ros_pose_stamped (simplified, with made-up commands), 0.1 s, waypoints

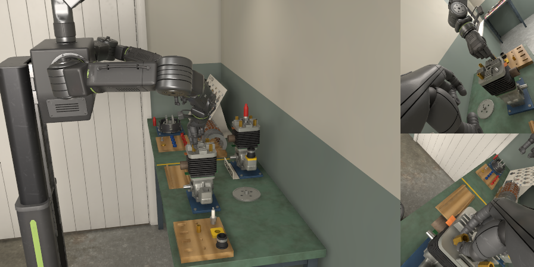R 451 -28 237, 0 -12 -99, -10 99 -12, 1, tips 11 30 104, 15 50 105, 5 38 53, -9 36 48, -18 35 43. L 446 227 314, 12 -29 -95, -35 88 -31, 18, tips 14 -18 90, 14 -60 91, 5 -36 62, -8 -34 55, -18 -32 50. Base. Camera 229 -1392 776, 17 93 -34, 98 -18 -2
right_pose: {position: {x: 0.4515, y: -0.0281, z: 0.2369}, orientation: {x: 0.051, y: -0.997, z: 0.061, w: 0.003}}
right_gripper: {position: 0.0010}
right_thumb: {thumb_x: 0.0105, thumb_y: 0.0303, thumb_z: 0.1039}
right_index: {index_x: 0.0148, index_y: 0.0501, index_z: 0.1046}
right_middle: {middle_x: 0.0055, middle_y: 0.0378, middle_z: 0.0534}
right_ring: {ring_x: -0.0089, ring_y: 0.0360, ring_z: 0.0476}
right_little: {little_x: -0.0184, little_y: 0.0352, little_z: 0.0432}
left_pose: {position: {x: 0.4464, y: 0.2272, z: 0.3137}, orientation: {x: -0.186, y: 0.970, z: -0.153, w: 0.032}}
left_gripper: {position: 0.0179}
left_thumb: {thumb_x: 0.0138, thumb_y: -0.0179, thumb_z: 0.0903}
left_index: {index_x: 0.0140, index_y: -0.0604, index_z: 0.0915}
left_middle: {middle_x: 0.0052, middle_y: -0.0365, middle_z: 0.0621}
left_ring: {ring_x: -0.0084, ring_y: -0.0341, ring_z: 0.0553}
left_little: {little_x: -0.0182, little_y: -0.0325, little_z: 0.0498}
base: {forward: 0.0000, left: 0.0000, turn_left: 0.000}

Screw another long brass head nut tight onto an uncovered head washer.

right_pose: {position: {x: 0.4519, y: -0.0266, z: 0.2372}, orientation: {x: -0.262, y: -0.959, z: 0.103, w: 0.034}}
right_gripper: {position: 0.0000}
right_thumb: {thumb_x: 0.0156, thumb_y: 0.0464, thumb_z: 0.0980}
right_index: {index_x: 0.0162, index_y: 0.0350, index_z: 0.0988}
right_middle: {middle_x: 0.0055, middle_y: 0.0381, middle_z: 0.0535}
right_ring: {ring_x: -0.0091, ring_y: 0.0362, ring_z: 0.0474}
right_little: {little_x: -0.0181, little_y: 0.0354, little_z: 0.0431}
left_pose: {position: {x: 0.4471, y: 0.2275, z: 0.3130}, orientation: {x: -0.187, y: 0.970, z: -0.154, w: 0.029}}
left_gripper: {position: 0.0183}
left_thumb: {thumb_x: 0.0134, thumb_y: -0.0176, thumb_z: 0.0903}
left_index: {index_x: 0.0141, index_y: -0.0591, index_z: 0.0913}
left_middle: {middle_x: 0.0052, middle_y: -0.0365, middle_z: 0.0617}
left_ring: {ring_x: -0.0084, ring_y: -0.0342, ring_z: 0.0553}
left_little: {little_x: -0.0174, little_y: -0.0327, little_z: 0.0501}
base: {forward: 0.0002, left: 0.0000, turn_left: -0.001}
